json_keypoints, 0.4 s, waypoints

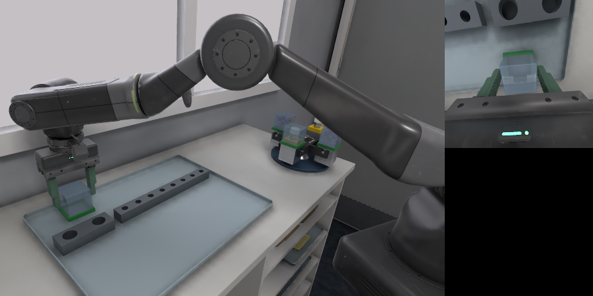R 492 613 867, 0 0 -100, -39 92 0, 66. Base. Camera -130 561 1264, 81 -41 -42, -41 -91 8
{"arm": {"points": [492.0, 612.9, 987.5, 509.1, 573.2, 867.5, 475.1, 652.5, 867.5]}, "base": [0.0, 0.0, 0.000]}

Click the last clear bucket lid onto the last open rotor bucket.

{"arm": {"points": [491.9, 612.8, 987.8, 500.6, 593.5, 867.8, 483.6, 632.2, 867.8]}, "base": [0.0, -0.5, 0.000]}
